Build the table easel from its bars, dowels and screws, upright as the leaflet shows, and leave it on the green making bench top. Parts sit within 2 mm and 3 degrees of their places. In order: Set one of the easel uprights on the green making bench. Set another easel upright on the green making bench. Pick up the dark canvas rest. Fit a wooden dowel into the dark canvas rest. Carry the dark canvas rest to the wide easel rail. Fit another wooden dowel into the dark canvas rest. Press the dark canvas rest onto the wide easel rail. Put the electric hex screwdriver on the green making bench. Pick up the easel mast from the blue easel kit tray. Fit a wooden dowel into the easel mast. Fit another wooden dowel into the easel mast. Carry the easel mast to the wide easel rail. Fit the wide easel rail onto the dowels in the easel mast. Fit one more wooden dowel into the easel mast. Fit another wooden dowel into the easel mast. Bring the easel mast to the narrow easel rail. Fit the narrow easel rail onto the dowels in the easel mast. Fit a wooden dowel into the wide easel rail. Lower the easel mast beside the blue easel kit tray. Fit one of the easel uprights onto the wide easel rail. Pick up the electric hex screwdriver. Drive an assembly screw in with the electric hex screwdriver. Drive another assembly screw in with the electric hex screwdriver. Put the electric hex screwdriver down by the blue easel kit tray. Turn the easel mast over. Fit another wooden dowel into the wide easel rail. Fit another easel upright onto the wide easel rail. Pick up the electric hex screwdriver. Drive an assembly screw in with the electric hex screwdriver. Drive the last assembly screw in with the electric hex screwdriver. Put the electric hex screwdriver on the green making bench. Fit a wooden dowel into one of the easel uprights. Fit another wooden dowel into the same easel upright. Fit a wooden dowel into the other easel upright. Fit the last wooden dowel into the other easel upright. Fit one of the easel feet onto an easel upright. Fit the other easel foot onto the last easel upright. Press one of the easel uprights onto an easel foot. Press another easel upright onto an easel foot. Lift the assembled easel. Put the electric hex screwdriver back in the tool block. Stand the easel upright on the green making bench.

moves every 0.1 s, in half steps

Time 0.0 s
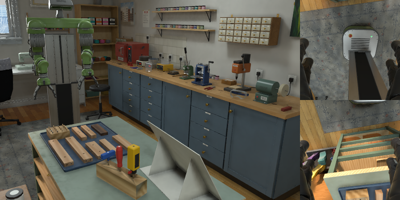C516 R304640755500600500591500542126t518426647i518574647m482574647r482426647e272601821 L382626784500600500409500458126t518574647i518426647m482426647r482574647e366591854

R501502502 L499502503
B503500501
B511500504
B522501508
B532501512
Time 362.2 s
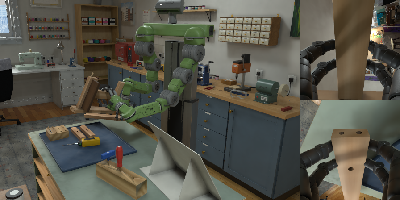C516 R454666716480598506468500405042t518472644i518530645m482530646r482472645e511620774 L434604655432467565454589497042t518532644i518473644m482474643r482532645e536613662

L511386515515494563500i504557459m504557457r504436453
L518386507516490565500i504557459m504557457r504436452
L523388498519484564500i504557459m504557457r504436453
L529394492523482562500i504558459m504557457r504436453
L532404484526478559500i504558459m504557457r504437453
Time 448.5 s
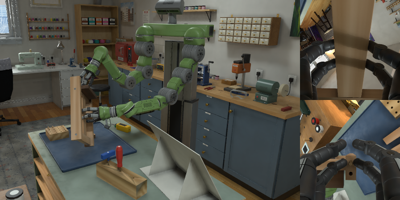C516 R402595654461577449505557582011t519486646i518513646m482514646r482486646e466602724 L415624601401516498492444417042t518531644i518472644m482472644r482531645e534608655

Rm500504500 Li502559458m502559457r502437456
Li502559458m502559457r502437456
Li502559458m502559457r502437456
Li502559458m502559457r502437456
Li502559458m502559457r502437456
Rm500499500 Li502559458m502559457r502437456
Li502559458m502559457r502437456
Li502559458m502559457r502437456
R504496505 Li502559458m502559457r502437456
R503492507 Li502559458m502559457r502437456
R501484513 Li502559458m502559457r502437456
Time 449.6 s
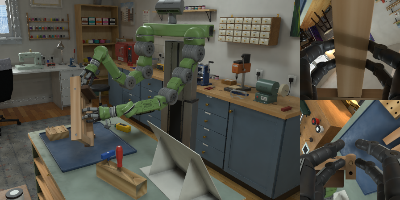C516 R402594655461577449506557582016t519485646i518516646m482516646r482484646e466602724 L415624601401516498492444417042t518531644i518472644m482472644r482531645e534608655

R502472519 Li502559458m502559457r502437456
R498466525 Li502559458m502559457r502437456
R492464532503500501500 Li502559458m502559457r502437456
R482480534505498502500 Li502559458m502559457r502437456
R467510530511496504500 Li502559458m502559457r502437456
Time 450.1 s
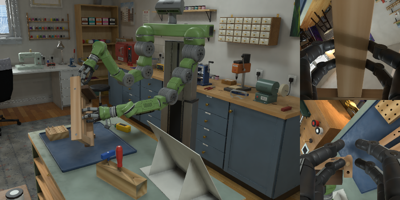C516 R398589662461578451504555584016t519485646i518516646m482516646r482484646e463598725 L415624601401516498492444417042t518531644i518472644m482472644r482531645e534608655

R451542524513496505500 Li502559458m502559457r502437456
R443564519517496508500 Li502559458m502559457r502437456
R438578518519496509500 Li502559458m502559457r502437456
R437582517519496509500 Li502559458m502559457r502437456
R437582517519494509500 Li502559458m502559457r502437456
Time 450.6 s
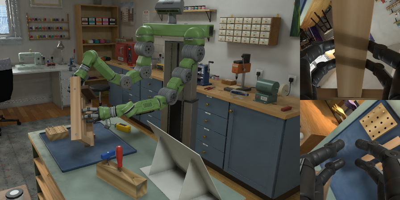C516 R381608666458583463497540592016t519485646i518516646m482516646r482484646e459601726 L415624601401516498492444417042t518531644i518472644m482472644r482531645e534608655

R437582517519494509500 Li502559458m502559457r502437456
R436582519519494509500 Li502559458m502559457r502437456
R437582517519494509500 Li502559458m502559457r502437456
R437582517519496509500 Li502559458m502559457r502437456
R437582517519496509500 Li502559458m502559457r502437456
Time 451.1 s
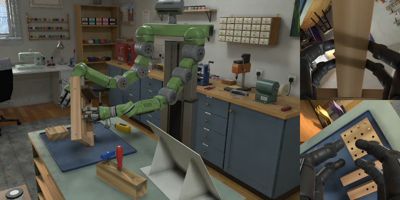C516 R363631671455586476490522597016t519485646i518516646m482516646r482484646e454604725 L415624601401516498492444417042t518531644i518472644m482472644r482531645e534608655

R437580517519494509500 Li502559458m502559457r502437456
R437580515518494507500 Li502559458m502559457r502437456
R439578516518494507500 Li502559458m502559457r502437456
R444574516518494507500 Li502559458m502559457r502437456
R453560512516494506500 Li502559458m502559457r502437456
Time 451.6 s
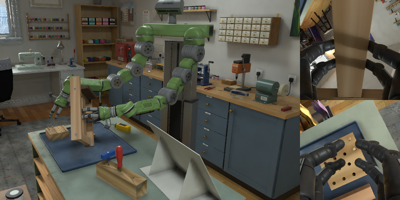C516 R345653675452587489484504599016t519485646i518516646m482516646r482484646e444600722 L415624601401516498492444417042t518531644i518472644m482472644r482531645e534608655

R469540509511496504500 Li502559458m502559457r502437456
R487520506506498504500 Li502559458m502559457r502437456
R499504503502500504500 Li502559458m502559457r502437456
Lt500452473i502559458m502559457r502437456
Li502559458m502559457r502437456
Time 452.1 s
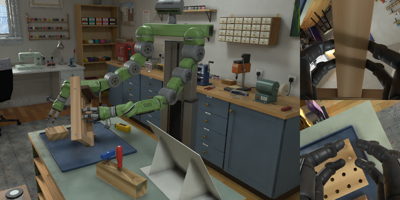C516 R342657676451587491483500598016t519485646i518516646m482516646r482484646e440597720 L415624601401516498492444417042t518531644i518472644m482472644r482531645e534608655

R505496502 Li502559458m502559457r502437456
Li502559458m502559457r502438456
Li502559458m502559457r502438456
R503502501 Li502559458m502559457r502438456
R501508502 Li502559458m502559457r502438456
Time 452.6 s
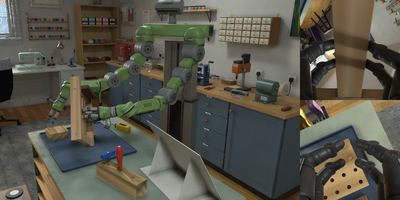C516 R341659675451587491483500598016t519485646i518516646m482516646r482484646e440597720 L415624601401516498492444417042t518531643i518472644m482472644r482531645e534608655

R498516501 Li502559458m502559457r502438456
R498522501 Li502559458m502559457r502438456
R500526500 Li502559458m502559457r502438456
R503522501 Li502559458m502559457r502438456
R503516503 Li502559458m502559457r502438456
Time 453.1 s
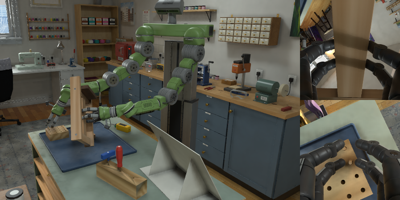C516 R340665675451587491483500598016t519485646i518516646m482516646r482484646e438596719 L415624601401516498492444417042t518531643i518472644m482472644r482531645e534608655

R505508502 Li502559458m502559457r502438456
R505502502 Li502559458m502559457r502438456
Rm500500501r500500501 Li502559458m502559457r502438456
Li502559458m502559457r502438456
Li502559457m502559457r502438456
Rt500504500i500496500m500496500r500504500 Li502559457m502559457r502438456
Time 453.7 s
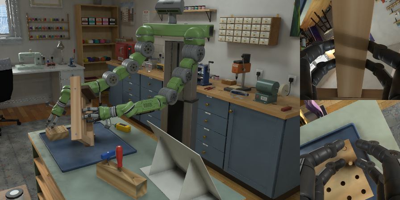C516 R340666675450586491483500598016t519485646i518516646m482516647r482484646e437595718 L415624601401516498492444417042t518531643i518472644m482472644r482531645e534608655

Rm500495500r500505500 Li502559458m502559457r502438456
Rt500504500i500496500m500495500r500505500 Li502559458m502559457r502438456
Rt500504500i500496500m500495500r500505500 Li502559458m502559457r502438456
Rt500504500i500496500m500495500r500505500 Li502559457m502559457r502438456
Rt500504500i500496500m500495500r500505500 Li502559457m502559457r502438456
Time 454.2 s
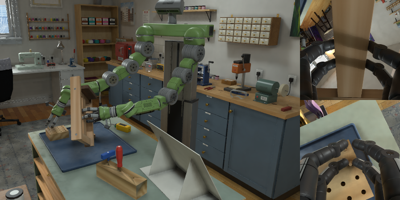C516 R340666675450586491483500598004t519491646i518511646m482511647r482490647e437595718 L415624601401516498492444417042t518531643i518472644m482472644r482531645e534608655

Rt500504500i500496500m500500499r500500499 Li502559457m502559457r502438456
Rt500504500i500496500m500500499r500500499 Li502559458m502559457r502438456
Ri500496500 Li502559458m502559457r502438456
Rt500502498i500496498m500494498r500506498 Li502559458m502559457r502438456
Rt500502498m500493498r500507498 Li502559457m502559457r502438456
Li502559457m502559457r502438456
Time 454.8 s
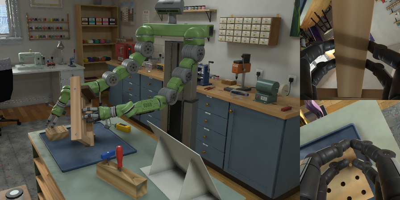C516 R340666675450586491483500598000t519494646i518507646m482510646r482491646e437595718 L415624601401516498492444417042t518531643i518472644m482472644r482531645e534608655

Li502559458m502559457r502438456
Rt500501500r500505499 Li502559458m502559457r502438456
Rt500498500i500501499m500498499r500501499 Li502559458m502559457r502438456
Rt500493500i500506500m500504500r500495500 Li502559458m502559457r502438456
Rt500492501i500508501m500506501r500493501 Li502559458m502559457r502438456
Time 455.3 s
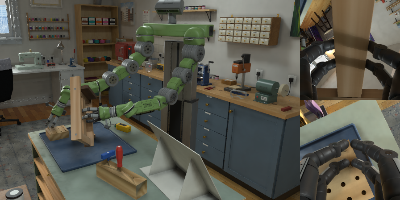C516 R339666675450586491483500598004t519490646i518510646m482510646r482490646e437595718 L415624601401516498492444417042t518531643i518472644m482472644r482531645e534608655

Rt500494501m500506501r500493501 Li502559458m502559457r502438456
Rt500497500m500506501r500493501 Li502559458m502559457r502438456
Ri500501500m500506501r500494501 Li502559458m502559457r502438456
Rr500495501 Li502559458m502559457r502438456
Li502559458m502559457r502438456
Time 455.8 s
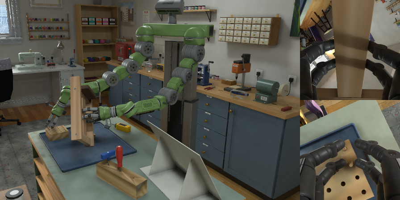C516 R340666675450586491483500598014t519485646i518515646m482515646r482485646e437595718 L415624601401516498492444417042t518531643i518472644m482472644r482531645e534608655

R509500505 Li502559458m502559457r502438456
Rt500504500i500495500m500498501r500502501 Li502559458m502559457r502438456
Rm500497501r500503501 Li502559458m502559457r502438456
Rt500504500i500495500m500496500r500504500 Li502559458m502559457r502438456
R507500506t500504500i500495500m500494500r500506500 Li502559458m502559457r502438456
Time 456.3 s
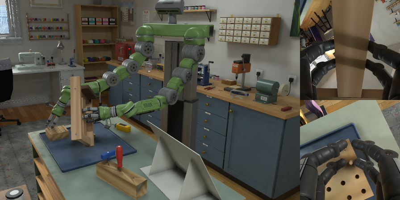C516 R340666675450586491483500598004t519490646i518510647m482513647r482486647e437596719 L415624601401516498492444417042t518531643i518472644m482472644r482531645e534608655

Rt500504500i500495500m500494500r500506500 Li502559458m502559457r502438456
R506500504t500504500i500495500m500495500r500505500 Li502559458m502559457r502438456
Rt500504500m500499500r500501500 Li502559458m502559457r502438456
Rt500502498i500495497m500494497r500506497 Li502559458m502559457r502438456
Rt500502498i500495497 Li502559458m502559457r502438456
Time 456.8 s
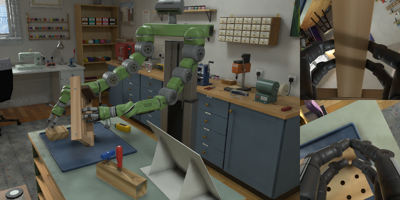C516 R340666675450586491483500598000t519493646i518506646m482510647r482490647e437596719 L415624601401516498492444417042t518531643i518472644m482472644r482531645e534608655

Li502559458m502559457r502438456
Li502559458m502559457r502438456
Li502559458m502559457r502438456
Li502559458m502559457r502438456
R506498504 Li502559458m502559457r502438456
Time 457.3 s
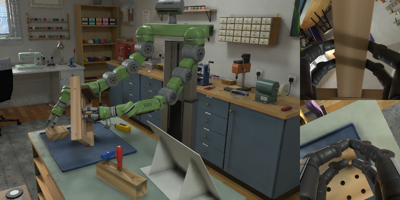C516 R340666675450586491483500598000t519493646i518505646m482510646r482490646e437596719 L415624601401516498492444417042t518531643i518472644m482472644r482531645e534608655

R506492504 Li502559458m502559457r502438456
R506482504 Li502559458m502559457r502438456
R505468502 Li502559458m502559457r502438456
R508456503 Li502559458m502559457r502438456
R511442504 Li502559458m502559457r502438456
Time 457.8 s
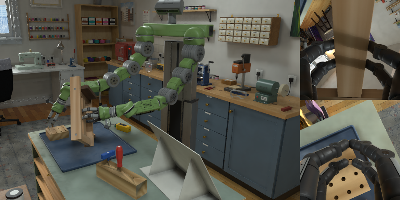C516 R340660675451586491483500598000t519493646i518505646m482510646r482490646e439597719 L414624601401516498492444417042t518531643i518472644m482472644r482531645e534608655

R520434506497500499500 Li502559458m502559457r502438456
R534426509495502498500 Li502559458m502559457r502438456
R550422515491504500500 Li502559458m502559458r502438456
R566418517488504499500 Li502559458m502559458r502438456
R576418519488504497500 Li502559458m502559457r502438456
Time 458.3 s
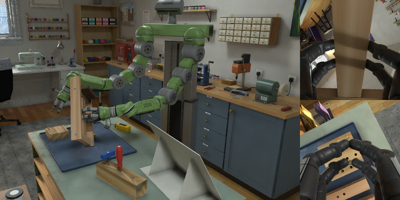C516 R352640678451586486485508599000t519493646i518505646m482510646r482490646e448602724 L415624601401516498492444417042t518531643i518472644m482472644r482531645e534608655

R578418518488504497500 Li502559458m502559457r502438456
R579420516487506495500 Li502559458m502559457r502438456
R578420514487506495500 Li502559458m502559457r502438456
R578420509487506495500 Li502559458m502559457r502438456
R580420504486504493500 Li502559458m502559457r502438456
